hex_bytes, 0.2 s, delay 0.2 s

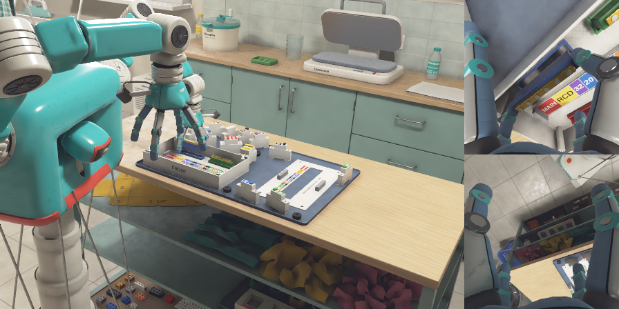R -115 389 936, 0 100 0, 25 0 97, 126, tips 0 -73 123, 72 0 123, 0 72 123, -72 0 123. L -119 698 1657, 1 100 2, 83 0 -55, 84, tips 0 49 123, 82 0 120, 0 -49 123, -76 0 122. Base. Camera 756, 1 40 91, 100 -4 0

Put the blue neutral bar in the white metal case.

8008008008008008000008008008008008008008008008008008008008047FD811800800800741800800800800800800800800800800800800800800800
